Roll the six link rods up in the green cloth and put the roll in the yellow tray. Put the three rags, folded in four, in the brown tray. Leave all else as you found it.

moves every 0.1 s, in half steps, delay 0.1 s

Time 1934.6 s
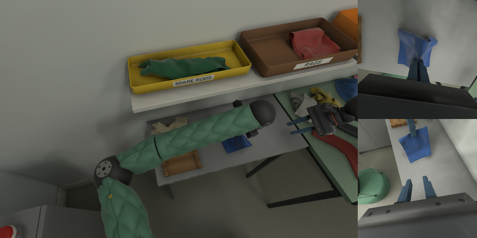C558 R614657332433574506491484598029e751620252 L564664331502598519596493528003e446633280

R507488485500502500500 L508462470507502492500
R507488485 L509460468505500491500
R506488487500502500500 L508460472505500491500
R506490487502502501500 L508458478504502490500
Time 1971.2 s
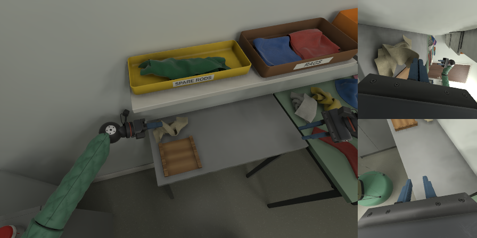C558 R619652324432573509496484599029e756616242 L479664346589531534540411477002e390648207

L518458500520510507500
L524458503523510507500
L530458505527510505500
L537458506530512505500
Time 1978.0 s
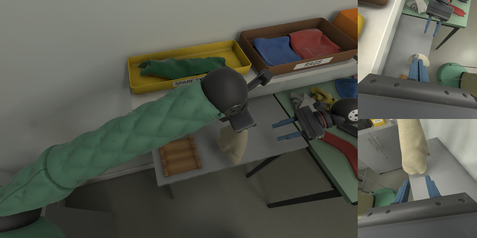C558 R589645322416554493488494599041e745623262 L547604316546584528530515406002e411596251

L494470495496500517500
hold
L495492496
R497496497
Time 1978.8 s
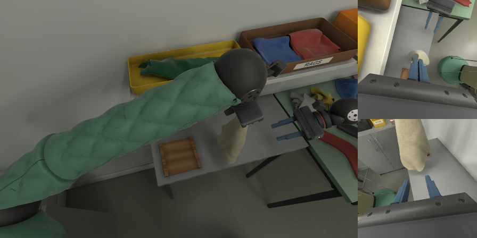C558 R589644322416553493488494599041e744623263 L546599315537589526528516405002e415587253

hold
hold
hold
hold
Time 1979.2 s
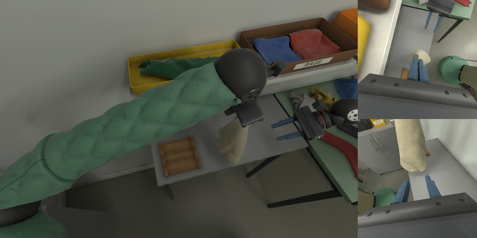C558 R589644322416553493488494599041e744623263 L546599315537589526528516405002e415587253

hold
hold
hold
hold
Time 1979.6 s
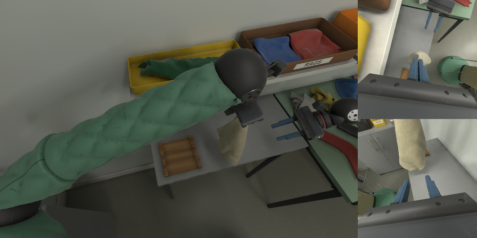C558 R589644322416553493488494599041e744623263 L546599315537589526528516405002e415587253

hold
hold
hold
hold
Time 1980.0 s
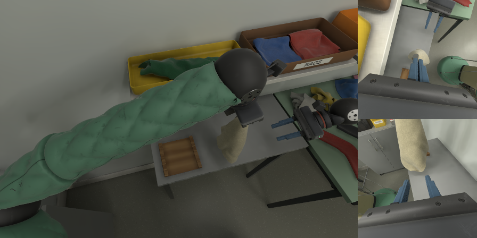C558 R589644322416553493488494599041e744623263 L546599315537589526528516405002e415587253

hold
hold
hold
hold
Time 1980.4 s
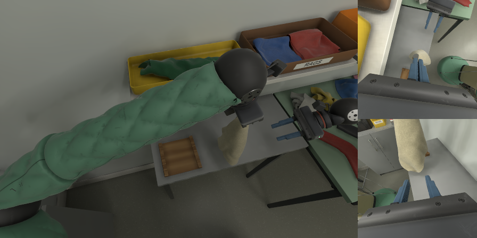C558 R589644322416553493488494599041e744623263 L546599315537589526528516405002e415587253

hold
hold
hold
hold
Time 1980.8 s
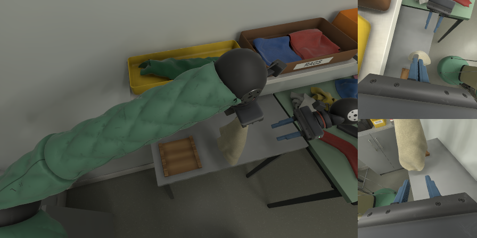C558 R589644322416553493488494599041e744623263 L546599315537589526528516405002e415587253

hold
hold
hold
hold
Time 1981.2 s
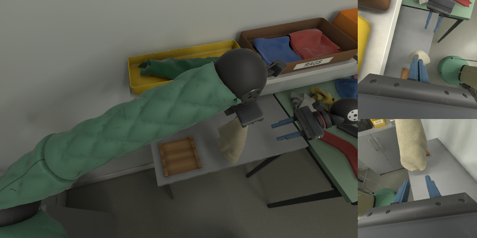C558 R589644322416553493488494599041e744623263 L546599315537589526528516405002e415587253

hold
hold
hold
hold
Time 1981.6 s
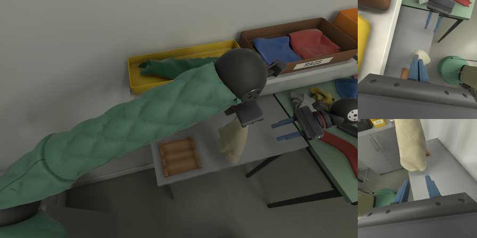C558 R589644322416553493488494599041e744623263 L546599315537589526528516405002e415587253

hold
hold
hold
hold
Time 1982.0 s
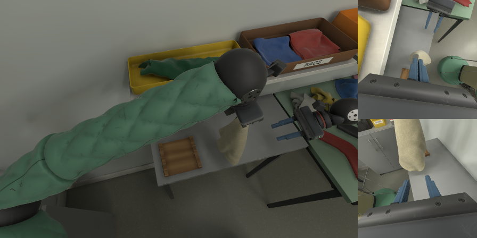C558 R589644322416553493488494599041e744623263 L546599315537589526528516405002e415587253

hold
hold
hold
hold
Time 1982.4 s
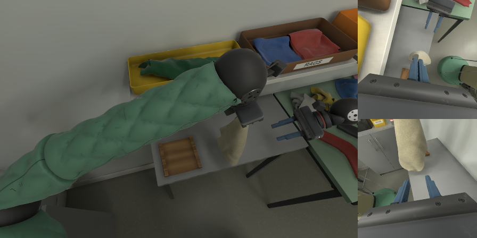C558 R589644322416553493488494599041e744623263 L546599315537589526528516405002e415587253

hold
hold
hold
hold
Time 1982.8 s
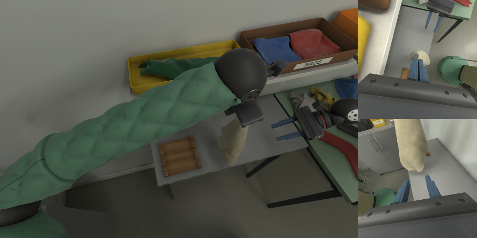C558 R589644322416553493488494599041e744623263 L546599315537589526528516405002e415587253

hold
hold
hold
hold
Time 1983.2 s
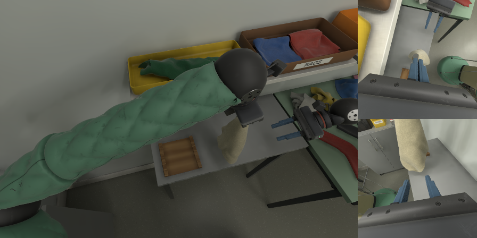C558 R589644322416553493488494599041e744623263 L546599315537589526528516405002e415587253

hold
hold
hold
hold
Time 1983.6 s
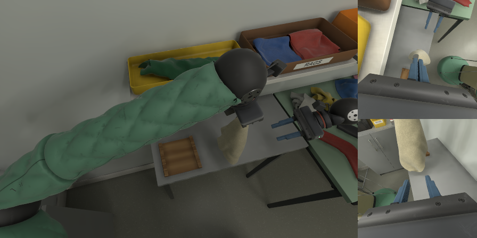C558 R589644322416553493488494599041e744623263 L546599315537589526528516405002e415587253

hold
hold
hold
hold
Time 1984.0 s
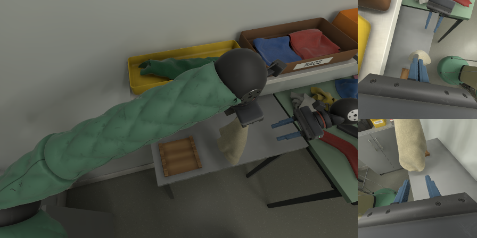C558 R589644322416553493488494599041e744623263 L546599315537589526528516405002e415587253

hold
hold
hold
hold
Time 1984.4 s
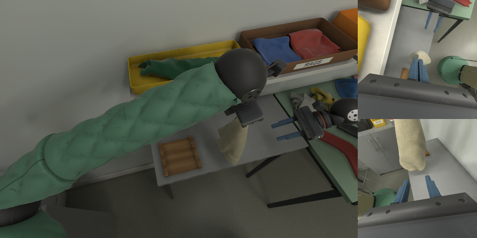C558 R589644322416553493488494599041e744623263 L546599315537589526528516405002e415587253

hold
hold
R496498499 L500496497503508503500
R494500500 L500496497505514507500
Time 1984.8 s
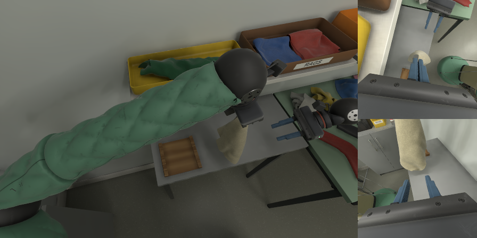C558 R589644322416553493488494599041e744623263 L546599315537589526526516405002e415587254

R492502501499498502500 L500498497506518508500e508498507
R490502502 L500498494506522508500
R490502502 L498496493509524508500
R490500502500500503500 L500496494509526508500
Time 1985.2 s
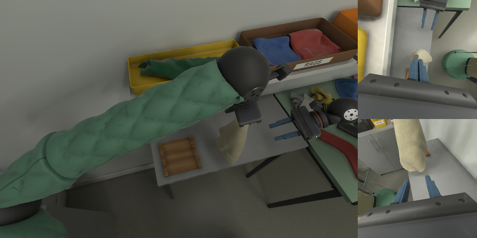C558 R587645323415552491487495599041e743625265 L546599315535590525511522403002e416587254

R487502502 L500496494509528511500
R487502502 L500496494511530512500
R487504502499498502500 L500496494511530512500
R486504504 L497496495511532512500
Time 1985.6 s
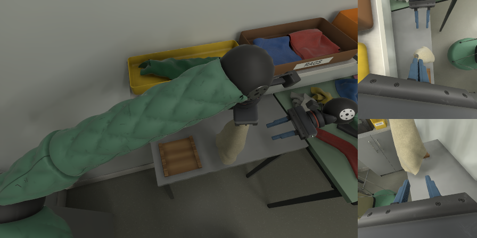C558 R585647324415551491486495599041e741626267 L546599314533591524489529405002e417587256

R486504504499498504500 L497496495509534513500
R486502504 L500496494511534512500e509504511
R486502504 L501498493512534513500
R486502504499500502500 L500496494512534513500
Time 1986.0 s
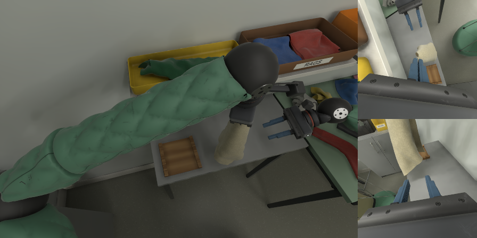C558 R582648325414549490485495599041e740628269 L546599314531592523464534413002e418587257

R486504504 L500496494512536513500
R486504504499498502500 L498496496511534512500
R486504504500498503500e486508517 L498496496509534513500e509498508
R486504504e486508517 L498496496511532512500
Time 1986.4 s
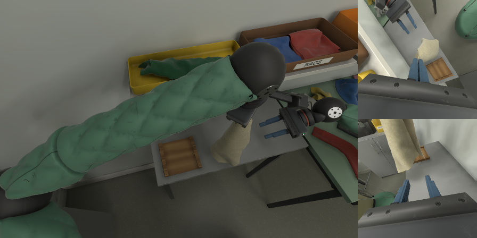C558 R580649326413548488485496599041e738629271 L546599313527593523440535428002e420587258

R487502502499500502500e487510515 L500494494511532512500
R487502502497500503500e483512517 L498496493511532512500
R489502504 L498496496511530512500
R489504504500498503500 L498496496509528511500
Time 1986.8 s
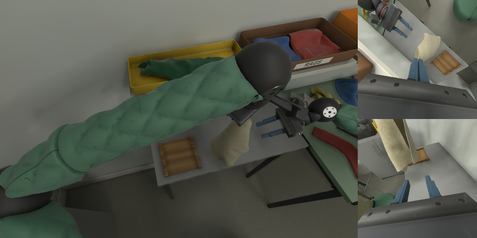C558 R577650327412546488484497599041e736630273 L546598313525594524423534447002e420586259

R489502504 L500496494508526509500
R490502502 L500496494508524509500
R492500501499500502500 L498496496508520507500
R492500501 L498496496508518507500
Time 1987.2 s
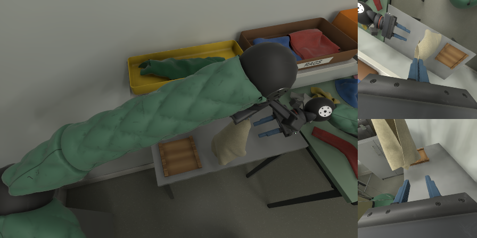C558 R576651328412545487484497599041e735631274 L546598312523594525413531461002e421586259

R492500501 L498498496505516507500
L500498497503514505500
R496498499
hold
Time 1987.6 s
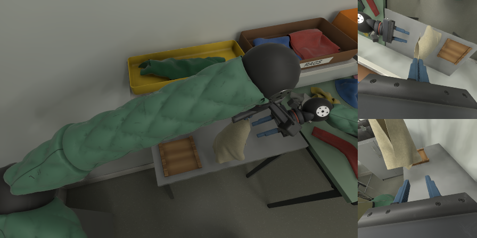C558 R575652329412545486484498599041e734632275 L546598312522594526409529471002e422586260

L498496496
hold
hold
hold
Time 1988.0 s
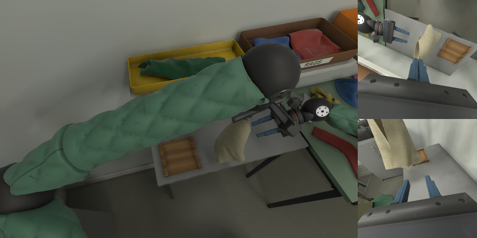C558 R575652329412545486484497599041e734632276 L546598312522594526409529471002e422586260

hold
hold
hold
hold
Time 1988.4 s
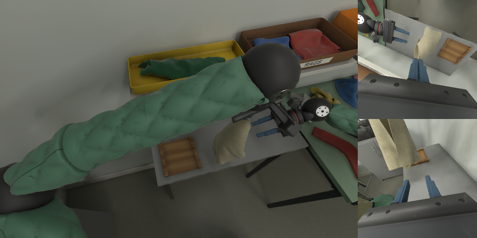C558 R575652329412545486484497599041e734632276 L546598312522594526409529471002e422586260

hold
hold
hold
hold
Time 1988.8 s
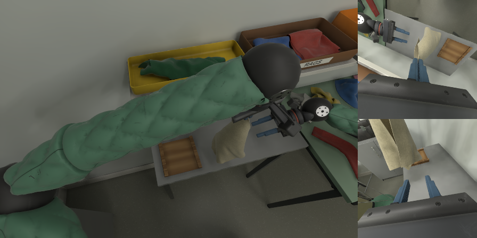C558 R575652329412545486484497599041e734632276 L546598312522594526409529471002e422586260

hold
hold
hold
hold
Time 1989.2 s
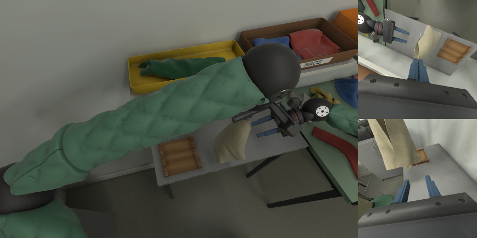C558 R575652329412545486484497599041e734632276 L546598312522594526409529471002e422586260

hold
hold
hold
hold
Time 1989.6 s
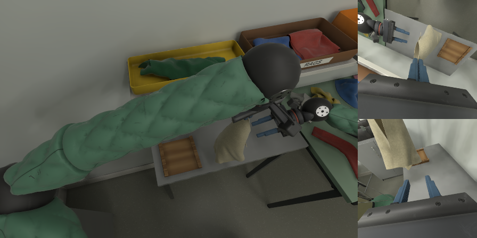C558 R575652329412545486484497599041e734632276 L546598312522594526409529471002e422586260

hold
hold
hold
hold
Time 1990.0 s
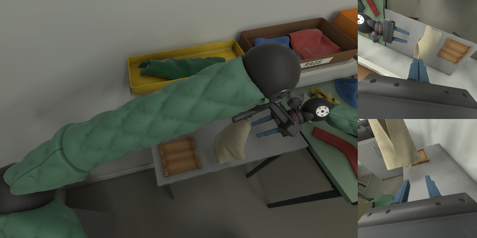C558 R575652329412545486484497599041e734632276 L546598312522594526409529471002e422586260

hold
hold
hold
hold
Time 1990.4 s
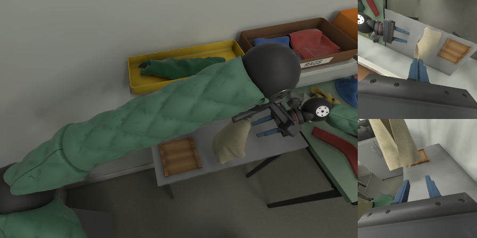C558 R575652329412545486484497599041e734632276 L546598312522594526409529471002e422586260

hold
hold
hold
hold
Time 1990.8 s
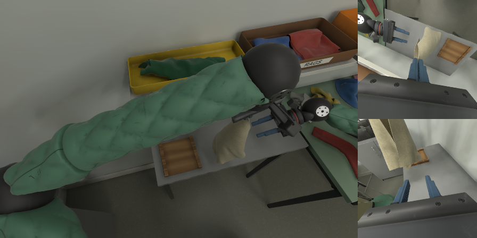C558 R575652329412545486484497599041e734632276 L546598312522594526409529471002e422586260

hold
hold
hold
hold
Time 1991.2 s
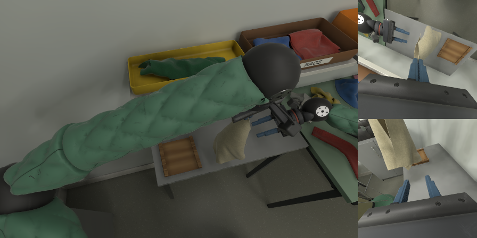C558 R575652329412545486484497599041e734632276 L546598312522594526409529471002e422586260

hold
hold
hold
hold
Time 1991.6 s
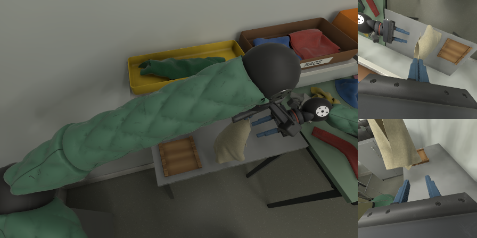C558 R575652329412545486484497599041e734632276 L546598312522594526409529471002e422586260

hold
L498498499500494500500
L497496500500486500500
L497496500498478499500
L498496499500474497500
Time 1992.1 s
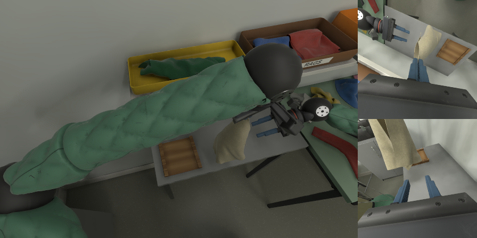C558 R575652329412545486484497599041e734632276 L546598313520594527411529465002e422585260

L500498500498472499500
L499498502497468497500
L497498503497466497500e510484504
L496496502497464497500
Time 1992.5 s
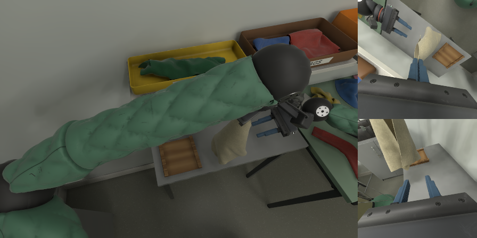C558 R575652329412545486484497599041e734632276 L546598314515594529423530444002e423582260

L497494500497464497500
L497498500497462497500
L497498500497462497500
L497496500497464497500
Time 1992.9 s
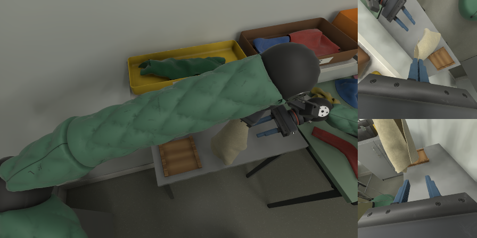C558 R575652329412545486484497599041e734632276 L546598314509595530441530425002e425578261

L497496500498464499500
L498498499498464499500
L498498499497468497500
L497496500497470497500
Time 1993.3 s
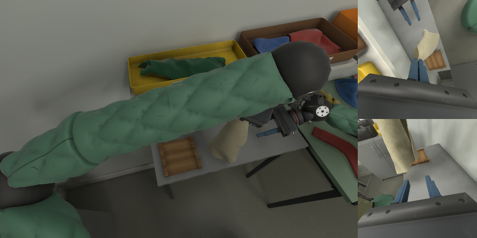C558 R575652329412545486484497599041e734632276 L546598315503595530462529412002e428575262

L497496500497474497500e510492506
L498496499498476499500
L498498499498480499500
L498498499498484499500
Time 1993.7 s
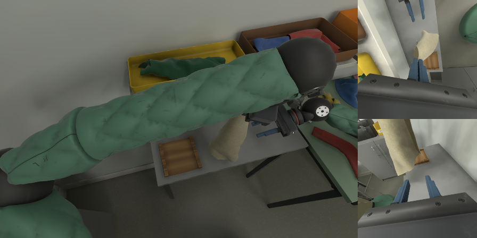C558 R575652329412545486484497599041e734632276 L546598315499596529478528406002e430572262

hold
hold
hold
hold
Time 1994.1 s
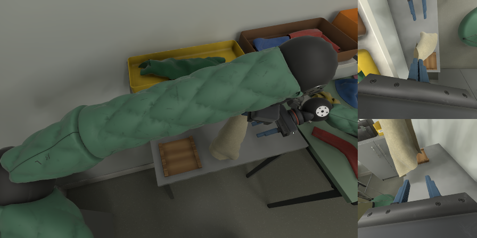C558 R575652329412545486484497599041e734632276 L546598315498596528481527406002e430572262

hold
hold
hold
hold
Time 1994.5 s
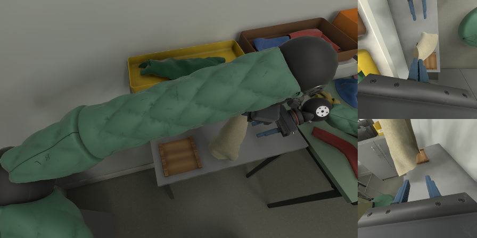C558 R575652329412545486484497599041e734632276 L546598315498596528481527406002e430572262

hold
hold
hold
hold
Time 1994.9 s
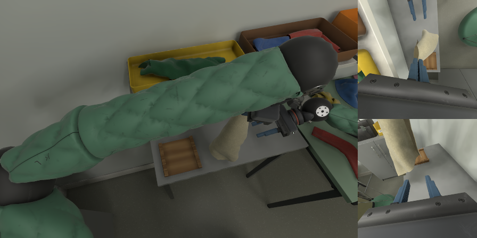C558 R575652329412545486484497599041e734632276 L546598315498596528481527406002e430572262

hold
hold
hold
hold
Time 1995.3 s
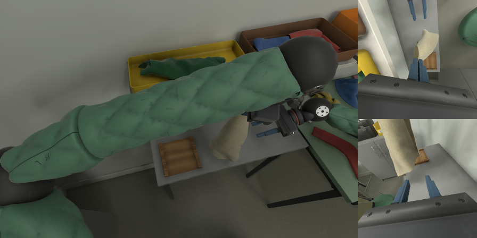C558 R575652329412545486484497599041e734632276 L546598315498596528481527406002e430572262

hold
hold
hold
hold
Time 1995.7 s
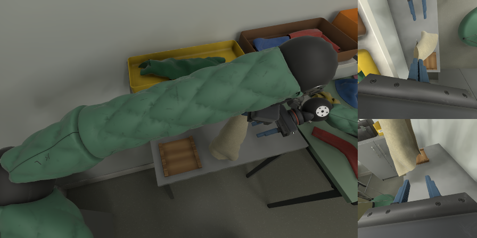C558 R575652329412545486484497599041e734632276 L546598315498596528481527406002e430572262

hold
hold
hold
hold
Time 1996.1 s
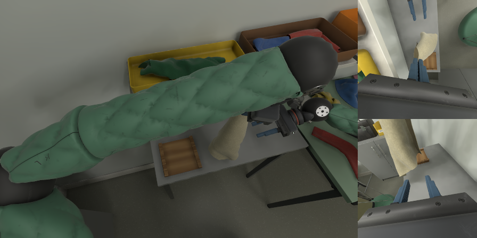C558 R575652329412545486484497599041e734632276 L546598315498596528481527406002e430572262

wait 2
R490496496500498500496
R483496496500498503493
R473496495
R470496495500498503496
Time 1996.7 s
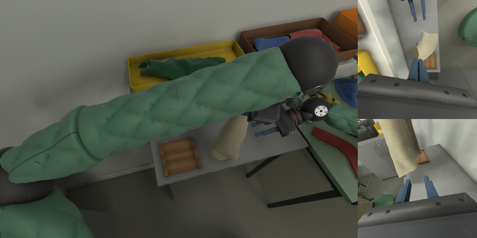C558 R572652329411544486483497598034e732633278 L546598315498596528481527406002e430572262

R466496494
R466496494499498502497e475508526
R467494492499498502500e471506528
R470494495500498503497e473506525
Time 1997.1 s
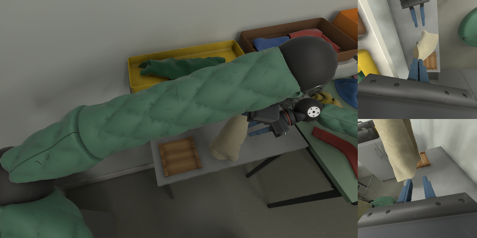C558 R566652328411542484481498598027e727634282 L546598315498596528481527406002e430572262

R474496493e477510520
R480496496
R490498496500498500500
hold
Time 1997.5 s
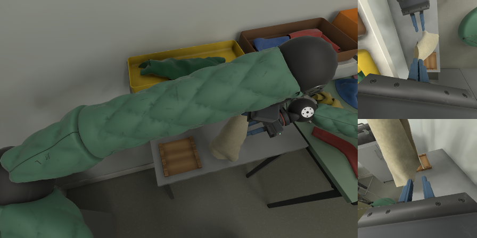C558 R561651327410541483481497598024e725634284 L546598315498596528481527406002e430572262

hold
R498496496
hold
hold
